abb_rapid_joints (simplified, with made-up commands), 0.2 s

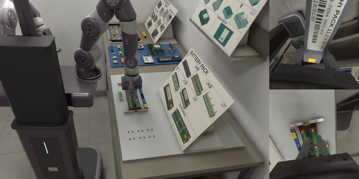R joints 107 17 8 148 -4 7 -110, -4 -395 64, -1 0 -100, -14 99 0, 24. L joints 2 32 22 82 22 55 -132, 472 132 87, -15 -31 -94, 90 -43 0, 59. Torso joints 686. Base. Camera -861 -362 781, 79 -4 -61, -3 -100 4
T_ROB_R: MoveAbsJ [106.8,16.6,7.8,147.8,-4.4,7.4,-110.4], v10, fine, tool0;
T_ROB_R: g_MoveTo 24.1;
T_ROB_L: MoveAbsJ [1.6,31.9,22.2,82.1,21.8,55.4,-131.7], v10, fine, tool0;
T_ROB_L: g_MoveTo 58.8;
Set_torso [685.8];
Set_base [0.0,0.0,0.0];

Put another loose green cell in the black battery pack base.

T_ROB_R: MoveAbsJ [107.0,16.7,7.8,147.8,-4.4,7.4,-110.6], v10, fine, tool0;
T_ROB_L: MoveAbsJ [1.6,31.8,22.2,82.3,21.8,55.3,-131.7], v10, fine, tool0;
T_ROB_L: g_MoveTo 48.8;
Set_base [-2.0,1.5,-1.2];
